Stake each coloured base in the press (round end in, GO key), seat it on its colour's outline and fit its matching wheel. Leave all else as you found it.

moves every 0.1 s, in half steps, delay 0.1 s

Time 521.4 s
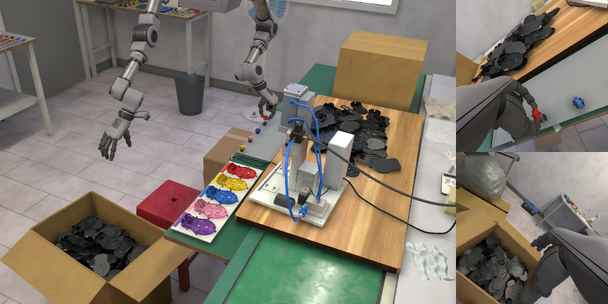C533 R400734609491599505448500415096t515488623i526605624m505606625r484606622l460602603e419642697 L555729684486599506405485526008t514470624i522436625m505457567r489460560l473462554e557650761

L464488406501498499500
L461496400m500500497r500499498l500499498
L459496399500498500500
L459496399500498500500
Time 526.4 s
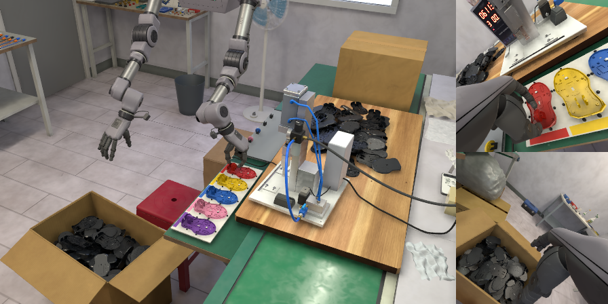C533 R400734608491599505448500415096t515488623i526605624m505606625r484606622l460602603e419642697 L518733592487599506403486520017t514476624i522433625m505456563r488458556l472461551e519660672

L513454536i500498501m500500506r500501505l501502505
L523468561t501500501m500500506r500501506l500501505
L531484585m500500505r500501505l500501504
L535494599500502500500m500500504r500501504l500500503
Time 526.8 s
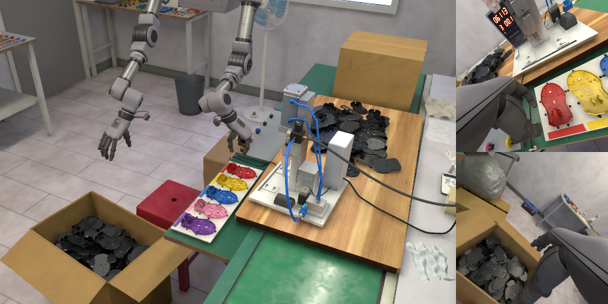C533 R400734608491599505448500415096t515488623i526605624m505606625r484606622l460602603e419642697 L523725604487599506403486520018t515477625i522431626m505456571r489460564l473462557e525666685

L538500604m500500503
L540500606r500500501l500500501
L538500601501502501500
L536498600
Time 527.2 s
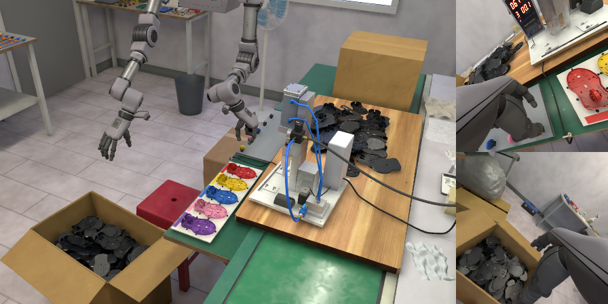C533 R400734608491599505448500415096t515488623i526605624m505606625r484606622l460602603e419642697 L531725626486599506403485522018t515476625i522431626m505456574r489460566l473462559e535670708

L538498604501502499500
L538500601
L536500600
L536500600501502501500
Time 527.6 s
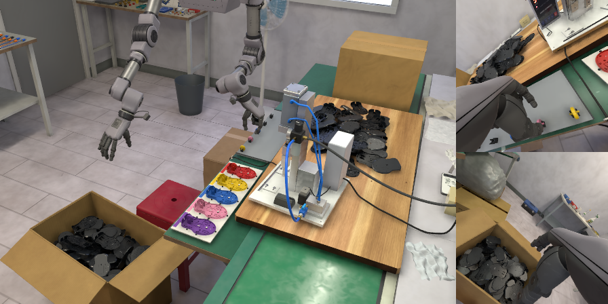C533 R400734608491599505448500415096t515488623i526605624m505606625r484606622l460602603e419642697 L539724648487599506404486523018t515476625i522431626m505456574r489460566l473462559e543667729

L536500597
L534500587500502500500
L523504561
L512510538
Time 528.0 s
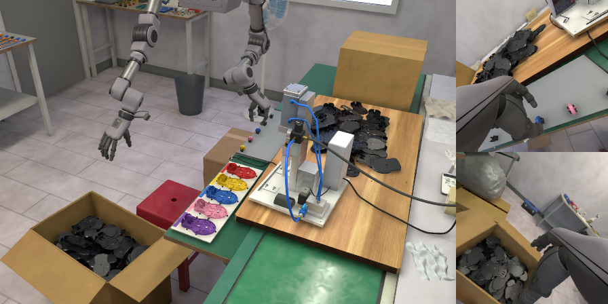C533 R400734609491599505448500415096t515488623i526605624m505606625r484606622l460602603e419642697 L546725666487599507404485524018t515476625i522431626m505456574r489460566l473462559e548660747

L505512515
L502512504
L500508500
L500504500
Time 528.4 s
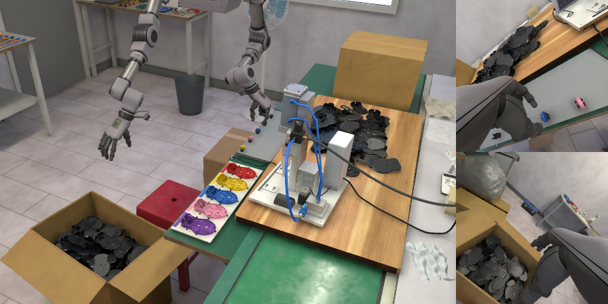C533 R400734608491599505448500415096t515488623i526605624m505606625r484606622l460602603e419642697 L546727668487599507404485524018t515476625i522431626m505456574r489460566l473462559e549659749

hold
hold
hold
hold
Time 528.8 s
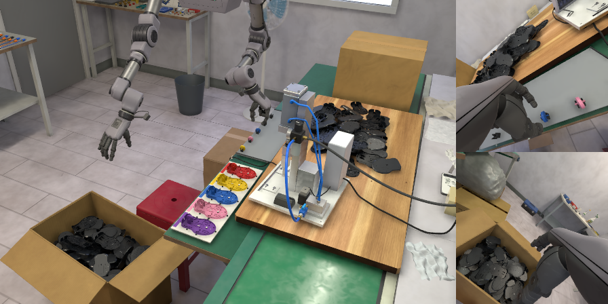C533 R400734608491599505448500415096t515488623i526605624m505606625r484606622l460602603e419642697 L546727668487599507404485524018t515476625i522431626m505456574r489460566l473462559e549659749

hold
hold
hold
L503526500500502500500
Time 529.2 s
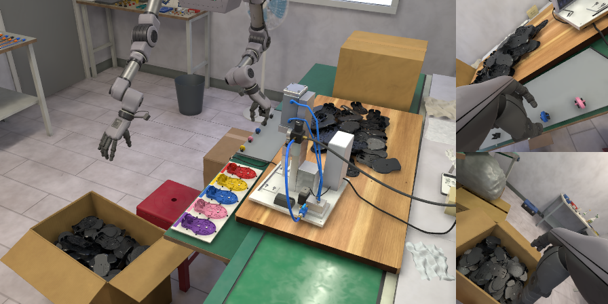C533 R400734608491599505448500415096t515488623i526605624m505606625r484606622l460602603e419642697 L546727668487599507404485524018t515476625i522431626m505456574r489460566l473462559e549659749

L504552498
L506556500500502500500
L503542500
L500524500
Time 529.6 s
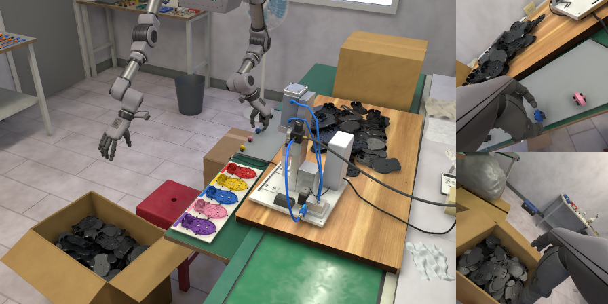C533 R400734608491599505448500415096t515488623i526605624m505606625r484606622l460602603e419642697 L547737668487599507404485525018t515476625i522431626m505456574r489460566l473462559e549660746

hold
hold
hold
L500498500t500497500i500503500
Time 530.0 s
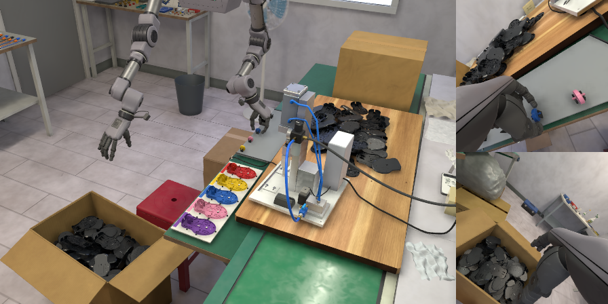C533 R400734608491599505448500415096t515488623i526605624m505606625r484606622l460602603e419642697 L547738668487599507404485525018t515476625i522431626m505456574r489460566l473462559e549661746

L499496501t500493500i499506500
L499498501i499506500
L500502500t500494500i499506500
Lt500498499i500503499
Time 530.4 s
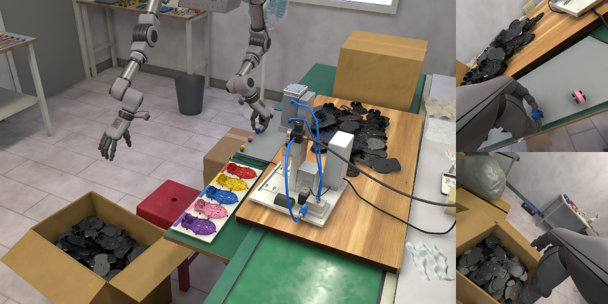C533 R400734608491599505448500415096t515488623i526605624m505606625r484606622l460602603e419642697 L547738668487599507404485525011t515471625i522435626m505456574r489460566l473462559e549660746

Lt501494498i500507498m500500499r500500499
Lt501489496i499510496m500500497r500500497l500500498
L500500500t502487496i499512496
L500496500m500500497r500500497l500500497
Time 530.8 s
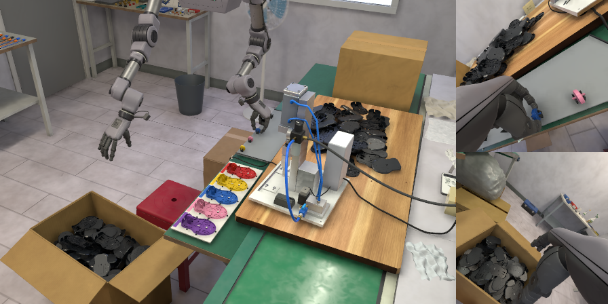C533 R400734608491599505448500415096t515488623i526605624m505606625r484606622l460602603e419642697 L547738668487599507404485525009t514470624i522437626m505456572r489460563l473462558e549661746

L500488500i499512496m500500497r500500497
L499470499t502489497m500500497l500500498
L498454493m500500497r500500497l500500498
L490450472
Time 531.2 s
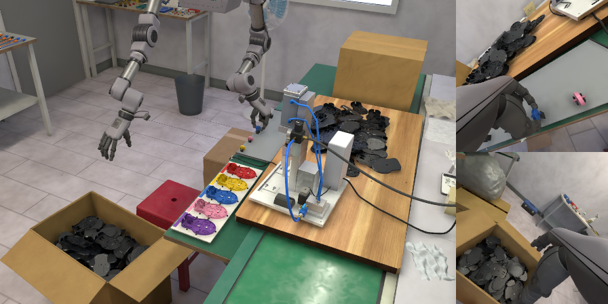C533 R400734608491599505448500415096t515488623i526605624m505606625r484606622l460602603e419642697 L547732667487599507404485525009t514470624i522437625m505456568r489460560l473462555e549660747

L482456446m500500497r500499497l500500498
L472470421500498500500
L467484405t503488497m500500497r500499498l500499498
L466490400500498500500
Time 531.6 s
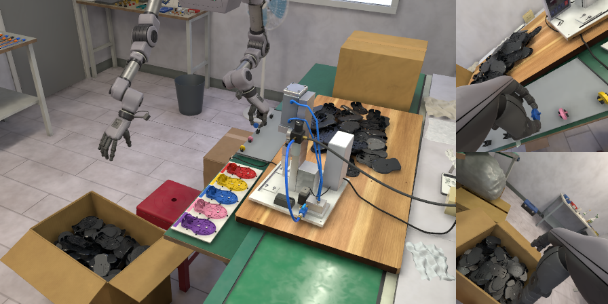C533 R400734608491599505448500415096t515488623i526605624m505606625r484606622l460602603e419642697 L541726652487599507404485524009t514470624i522437625m505456565r488459557l473462553e546666734

L465490396500498500500m500499498r500499499l500499498
L463490397500498500500
L465490398500498500500
L465490396500498500500r500499499l500499499
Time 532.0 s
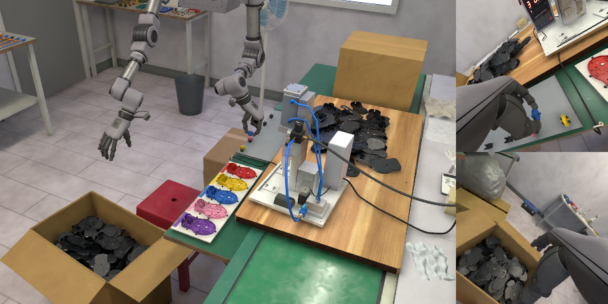C533 R400734608491599505448500415096t515488623i526605624m505606625r484606622l460602603e419642697 L534724630486599507404485523009t514470624i522437625m505455563r488458557l473461551e538670712

L465490396500498500500
L468492407500498500500
L472492421
L480494444
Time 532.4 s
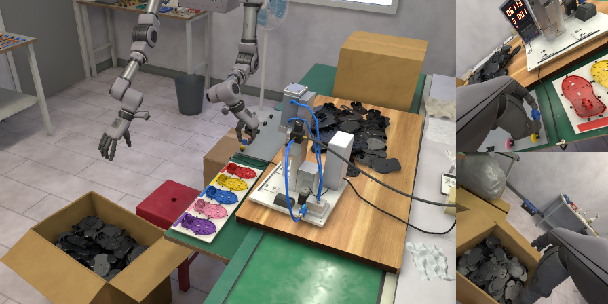C533 R400734608491599505448500415096t515488623i526605624m505606625r484606622l460602603e419642697 L527722610486599507403485521009t514470624i522437625m505455563r488457556l472460551e530668692

L490496469
hold
L500500500
hold
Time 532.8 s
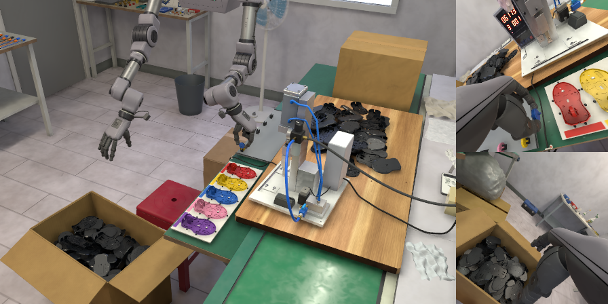C533 R400734608491599505448500415096t515488623i526605624m505606625r484606622l460602603e419642697 L526721606486599507403485521009t514470624i522437625m505455563r488457556l472460551e529667688

hold
B504500500
B513500500
B525500500
B539500500
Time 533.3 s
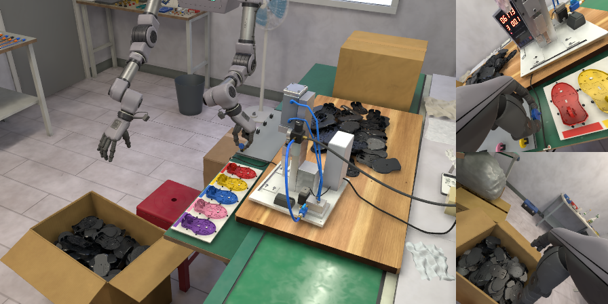C533 R398734605491599505448500415096t515488623i526605624m505606625r484606622l460602603e417642692 L524721602486599507403485521009t514470624i522437625m505455563r488457556l472460551e526667683

B550500500
Lt504488497m500500499l500499500 B557500501
B562500501
B565500500
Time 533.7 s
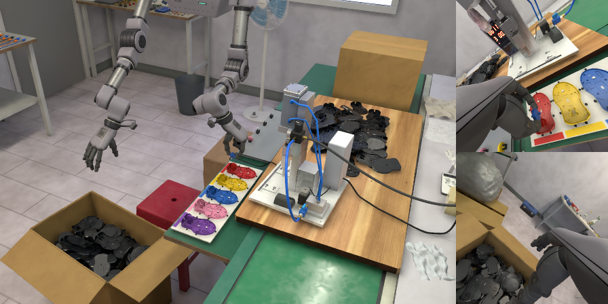C533 R387734583491599505448500415096t515488623i526605624m505606625r484606622l460602603e406642671 L513721581486599507403485521010t515471624i522437625m505455563r488457556l472460551e516667662

B562500500
B558500500
B551500500
B540500500
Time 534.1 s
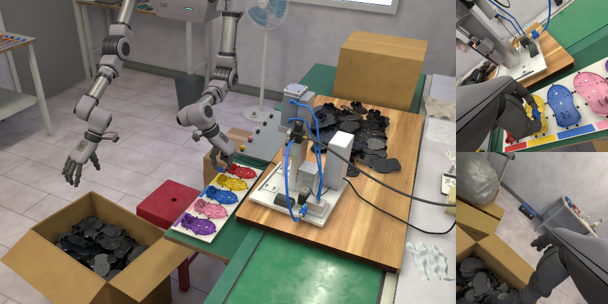C533 R376734559491599505448500415096t515488623i526605624m505606625r484606622l460602603e395642648 L502721557486599506403485521010t516471624i522437625m505455562r488457556l472460551e505667640

L502502504 B528500501
B515500500
hold
hold
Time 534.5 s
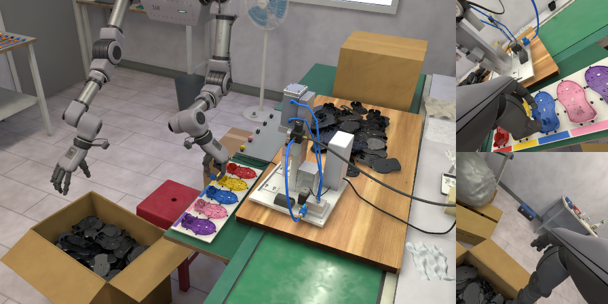C533 R372734552491599505448500415096t515488623i526605624m505606625r484606622l460602603e391642641 L498721550486599507403485521010t516471624i522437625m505455562r488457556l472460551e501667632

hold
hold
Lt501488497
hold
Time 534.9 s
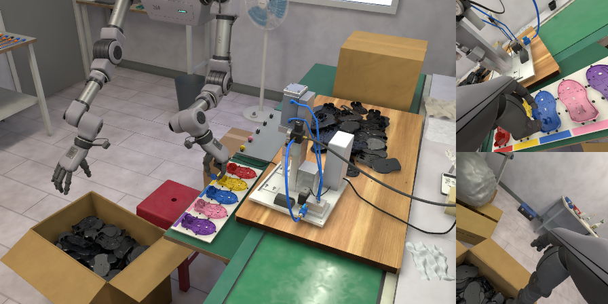C533 R373734553491599505448500415096t515488623i526605624m505606625r484606622l460602603e392642642 L499721551486599507403485521010t515471624i522437625m505455562r488457556l472460551e501667633

hold
L501510501
L503522505
L505528507500498500500
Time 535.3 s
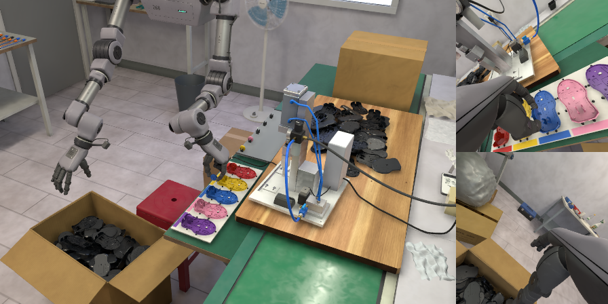C533 R373734553491599505448500415096t515488623i526605624m505606625r484606622l460602603e392642642 L499724551486599507403485521009t514470624i522437625m505455562r488457556l472460551e501667633

L505526507
L503516503
hold
hold
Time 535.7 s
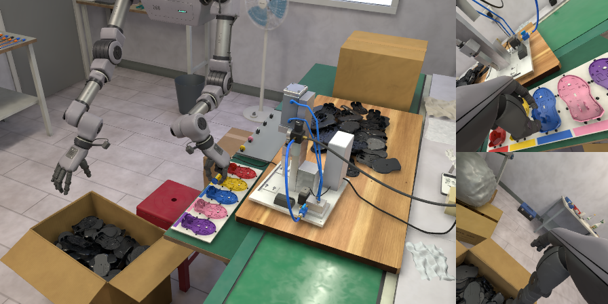C533 R373734553491599505448500415096t515488623i526605624m505606625r484606622l460602603e392642642 L499727552486599506403485520009t514470624i522437625m505455562r488457556l472460551e502667634

hold
L499506501
L497516500500502500500
L494528500
L494534500499502499500
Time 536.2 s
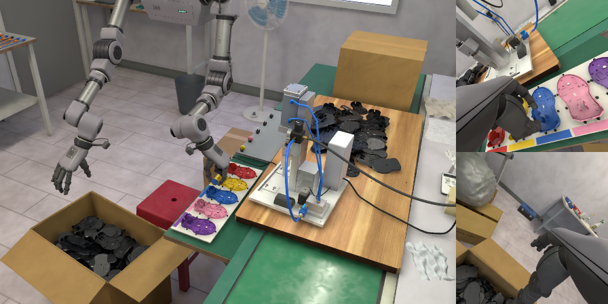C533 R373734553491599505448500415096t515488623i526605624m505606625r484606622l460602603e392642642 L499729552486599507403485521009t514470624i522437625m505455562r488457556l472460551e501667633

L497532503
L500526503t504488497
L500518500
L500510497
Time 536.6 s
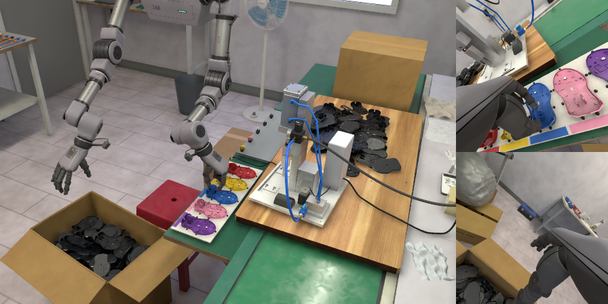C533 R373734553491599505448500415096t515488623i526605624m505606625r484606622l460602603e392642642 L499736553487599506403486522009t515471624i522437625m505455562r488457556l472460551e500667633

hold
L500502500
hold
hold
hold
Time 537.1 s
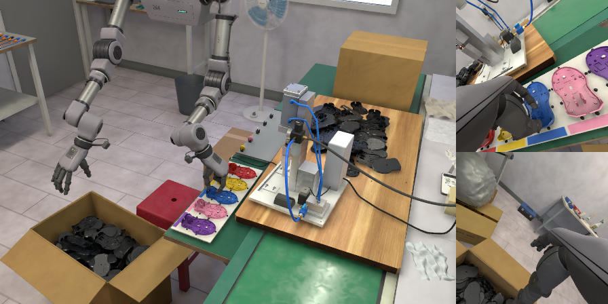C533 R373734553491599505448500415096t515488623i526605624m505606625r484606622l460602603e392642642 L498737552487599506403486522010t516471624i522437625m505455562r488457556l472460551e500667633

hold
Lt501488497
L501500501
hold
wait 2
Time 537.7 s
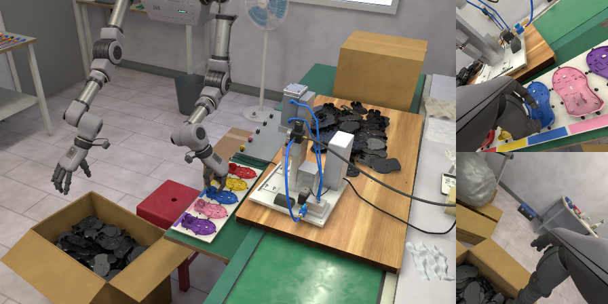C533 R373734553491599505448500415096t515488623i526605624m505606625r484606622l460602603e392642642 L499737552487599506403486522009t514471624i522437625m505455562r488457556l472460551e500667633

Lt501494499i499506499
Lt501500500i500501500
Lt500501500i500499500
hold
Lt500501500i500499500
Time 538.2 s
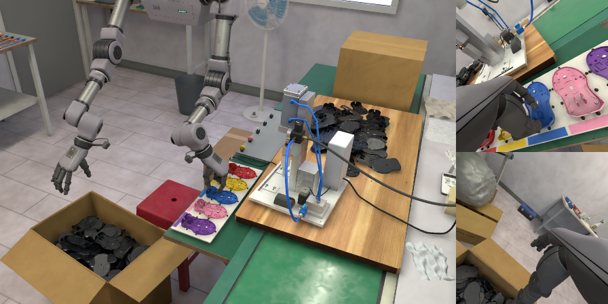C533 R373734553491599505448500415096t515488623i526605624m505606625r484606622l460602603e392642642 L499737552487599506403486522012t514472624i522436626m505455562r488457556l472460551e500667633

Li500499500
Lt500505500i500495500m500500501
Lt500506500m500501505r500502505l500501504
Lm500502507r500503506
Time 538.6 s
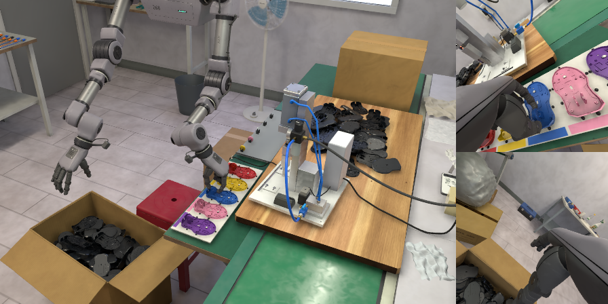C533 R373734553491599505448500415096t515488623i526605624m505606625r484606622l460602603e392642642 L499737552487599506403486522015t515474624i522433626m505455563r488457556l472460551e500667633

Lm500501509r500503507l500501504
L499496501t501500500r500501506l500501504
L500490500m500499504l500501504
L500476503m500500502l500501504
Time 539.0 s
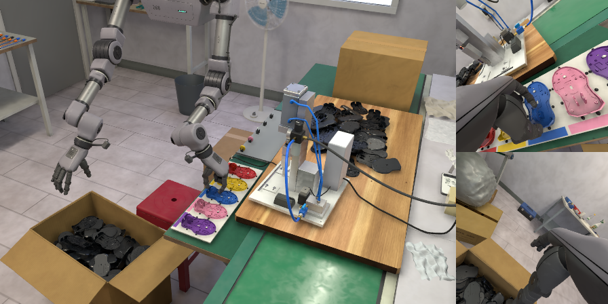C533 R373734553491599505448500415096t515488623i526605624m505606625r484606622l460602603e392642642 L499736553487599506403486522019t515478624i523430626m505457572r489460564l473461556e500667633

L503456505t500499500r500500501l500501502
L508450524m500500501l500501501
L518458549
L528476576501502501500
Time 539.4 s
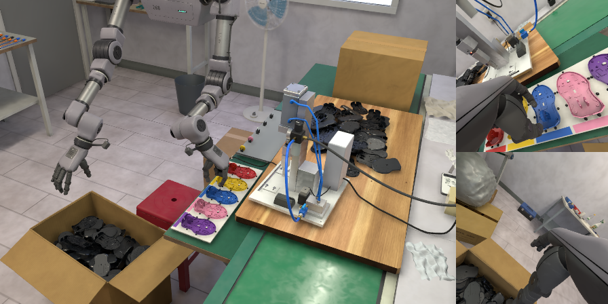C533 R373734553491599505448500415096t515488623i526605624m505606625r484606622l460602603e392642641 L500727556487599506403486522019t515477624i523430626m505457574r489460566l473462559e503669640

L536490592
L539496600
L538500601500502500500
L538500604
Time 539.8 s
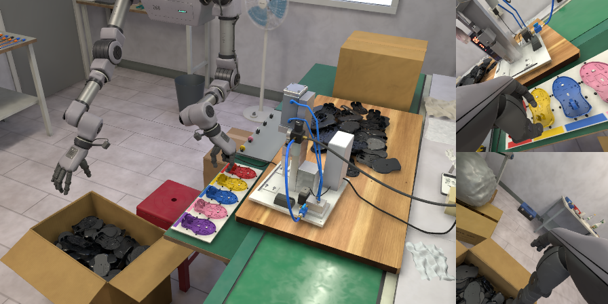C533 R373734553491599505448500415096t515488623i526605624m505606625r484606622l460602603e392642641 L507725575486599506404485523019t515477624i523430626m505456574r489460566l473462559e513670660

L538500604501502499500
L538498599
L538498599501502501500
L538498601
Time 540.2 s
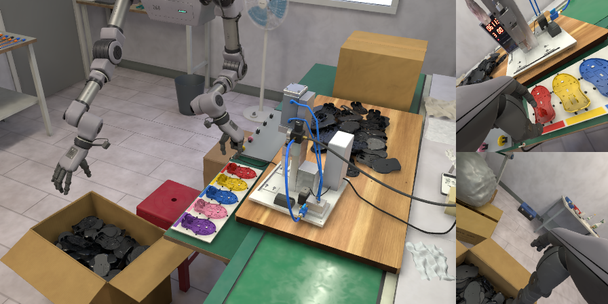C533 R373734553491599505448500415096t515488623i526605624m505606625r484606622l460602603e392642641 L515724597487599506404486524019t515477624i523430626m505456574r489460566l473462559e521664682

L538500601500502500500
L536500597500502500500
L535500596500502500500
L530502578500502500500
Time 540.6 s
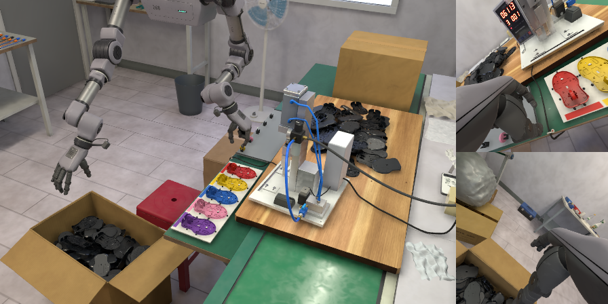C533 R373734553491599505448500415096t515488623i526605624m505606625r484606622l460602603e392642641 L523724619486599507405485526019t515477624i523430626m505456574r489460566l473462559e527653702

L518506551
L510510525
L503512508
L501510501
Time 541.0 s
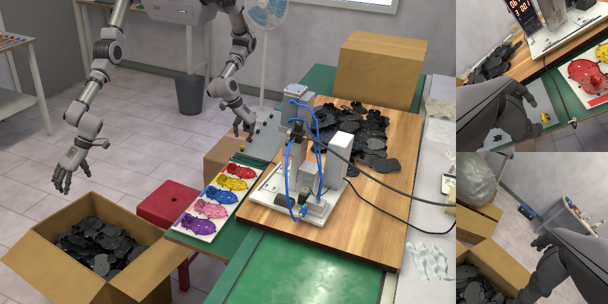C533 R373734553491599505448500415096t515488623i526605624m505606625r484606622l460602603e392642641 L527726629487599507405485526019t515477624i523430626m505456574r489460566l473462559e528648708

hold
L500504500
L500502500
hold
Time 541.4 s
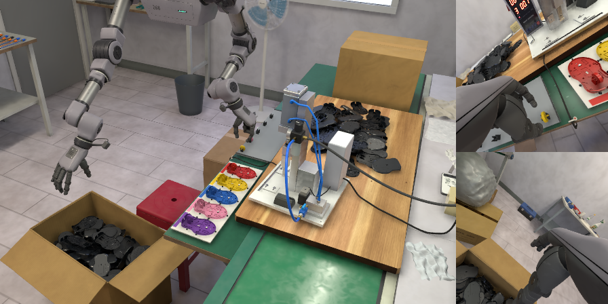C533 R373734553491599505448500415096t515488623i526605624m505606625r484606622l460602603e392642642 L527727628487599507405485527019t515477624i523430626m505456574r489460566l473462559e528649707

hold
hold
hold
hold
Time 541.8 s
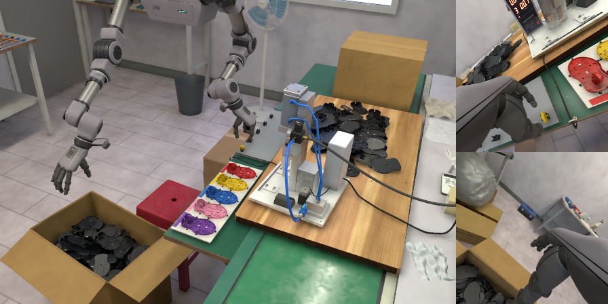C533 R373734553491599505448500415096t515488623i526605624m505606625r484606622l460602603e392642642 L527727628487599507405485526019t515477624i523430626m505456574r489460566l473462559e528649707

hold
hold
hold
hold
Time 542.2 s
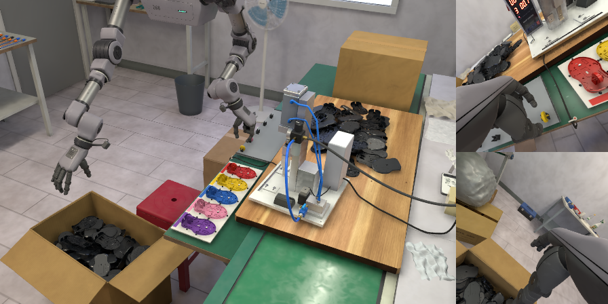C533 R373734553491599505448500415096t515488623i526605624m505606625r484606622l460602603e392642642 L527727628487599507405485526019t515477624i523430626m505456574r489460566l473462559e528649707

hold
hold
hold
hold
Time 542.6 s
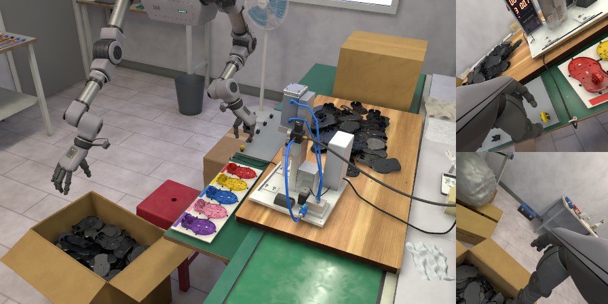C533 R373734553491599505448500415096t515488623i526605624m505606625r484606622l460602603e392642642 L527727628487599507405485526019t515477624i523430626m505456574r489460566l473462559e528649707

hold
L503526500
L506552500500498500500
L504556498
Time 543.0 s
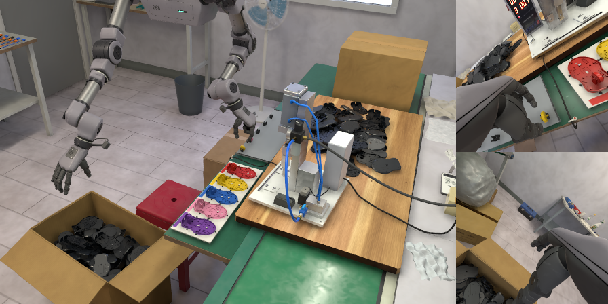C533 R373734553491599505448500415096t515488623i526605624m505606625r484606622l460602603e392642642 L528731629487599507405485526019t515477624i523430626m505456574r489460566l473462559e529650705

L501544499
L500524500
L500508500
hold
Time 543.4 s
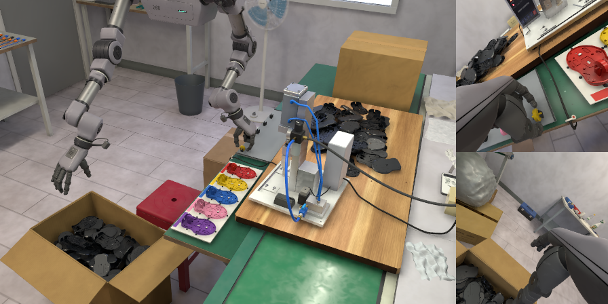C533 R373734553491599505448500415096t515488623i526605624m505606625r484606622l460602603e392642642 L528738628487599507404485526019t515477624i523430626m505456574r489460566l473462559e528652703

hold
L497498500t500497500i500504500
L496498499500498500500t500495500i500506500
hold
L499502499t500496500i500506500
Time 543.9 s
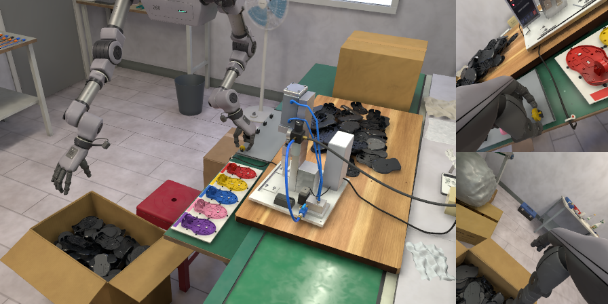C533 R373734553491599505448500415096t515488623i526605624m505606625r484606622l460602603e392642642 L527738628487599507404485525013t515474624i522434626m505456574r489460566l473462559e528652703

Lt500496500i500501500
Lt500496500
Lt500498499i499506498
Lt501494498i499511497m500500498r500499498l500500498
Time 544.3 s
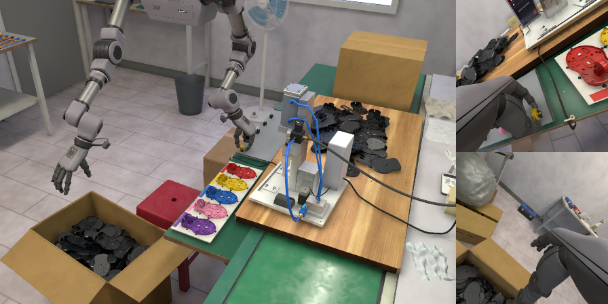C533 R373734553491599505448500415096t515488623i526605624m505606625r484606622l460602603e392642642 L527738628487599507404485525010t515471625i522434626m505456574r489460566l473462559e528652703

L500496500t501490497i499515495m500500497r500500497
L500488500m500500497l500500497
L499470499i499513496m500500497r500500497
L497452492t502489497m500500497r500500497l500500498
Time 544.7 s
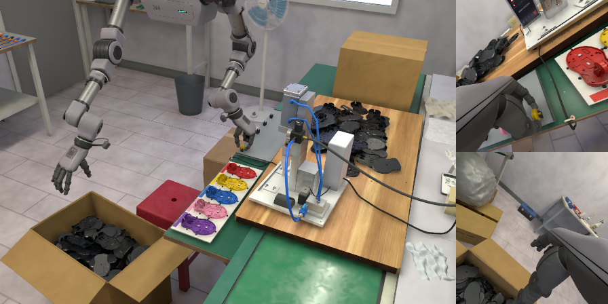C533 R373734553491599505448500415096t515488623i526605624m505606625r484606622l460602603e392642642 L527736628487599507404485525009t514471624i522437625m505456571r489460563l473462557e528651704

L490450467i499511497m500500497l500500498
L481458440t503489497m500500497r500500497l500500498
L473474414500498500500
L468488401i499512496m500500497r500499497l500499498
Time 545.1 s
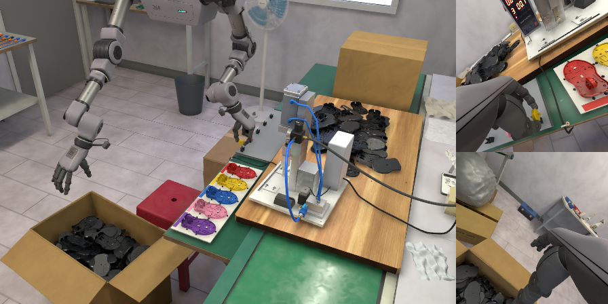C533 R373734553491599505448500415096t515488623i526605624m505606625r484606622l460602603e392642642 L524727619486599506404485525009t514471624i522437626m505456567r489460559l473462554e527656697

L466494397
L466494397500498500500m500500497r500499498l500499498
L466494394
L466494391500498500500
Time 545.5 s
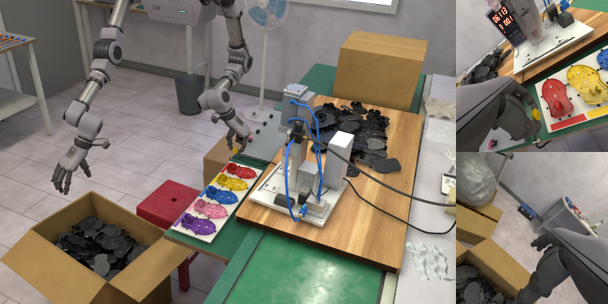C533 R373734553491599505448500415096t515488623i526605624m505606625r484606622l460602603e392642642 L517725597486599506404485523009t514471624i522437626m505456564r488459557l473461552e521666676

L466494397m500499499r500498499l500499499
L469496405
L476500430
L486506455500498500500
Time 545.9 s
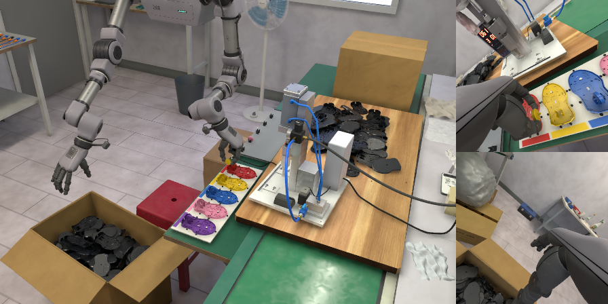C533 R373734553491599505448499415096t515488623i526605624m505606625r484606622l460602603e392642642 L510724576486599507404485523010t514471624i522437626m505455563r488457556l472461551e514670657

L493512481
L498512496
L501508501
L501504501
